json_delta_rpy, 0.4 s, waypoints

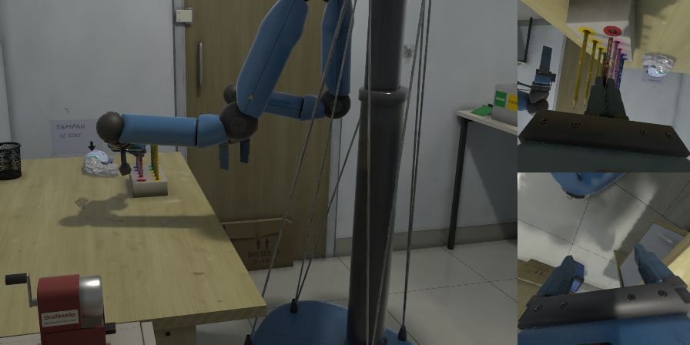R 363 -139 41, 0 0 -100, 32 95 0, 94. L 539 174 137, 15 -86 -49, 98 17 0, 6. Base. Camera -309 1665 576, 30 -91 -28, -95 -31 1

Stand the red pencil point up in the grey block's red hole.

{"right": {"position": {"x": -0.1, "y": 0.0, "z": 0.0}}, "left": {"position": {"x": 0.6, "y": 1.2, "z": -6.3}, "rotation": {"roll": 0.5, "pitch": -0.2, "yaw": 0.1}, "grip": 0.00}, "base": {"forward": 0.1, "left": 0.0, "turn_left": 0.0}}
